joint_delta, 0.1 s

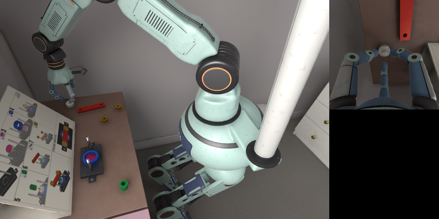R joints 29 42 84 8 45 -98, 477 -278 46, 0 1 -100, 44 90 1, 32, tips 0 -24 146, 21 12 146, -21 12 146. Torso joints 166. Base. Camera 247 471 610, -20 -72 -67, -97 22 5

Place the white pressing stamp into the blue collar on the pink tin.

R499509499501491499494t500503499i496498499m504498499
